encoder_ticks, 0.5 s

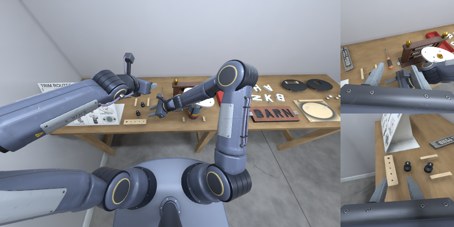R joints -11 51 6 105 78 27 40, 468 102 114, 14 81 -58, 99 -17 0, 44. L joints -14 -3 14 120 142 -23 25, 452 76 368, 72 -33 -61, -42 -91 0, 60. Torso joints 586. Base. Head -3 56. Camera 43 -3 727, 55 -3 -83, -6 -100 0
1922,2633,2113,3240,2930,2354,2503,44,1884,2017,2205,3409,3663,1787,2328,60,586,0,0,2048,2011,2689

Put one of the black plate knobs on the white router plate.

1859,2837,2083,2981,2849,2407,2600,44,1883,2016,2205,3409,3664,1787,2328,60,586,0,0,2048,2011,2688
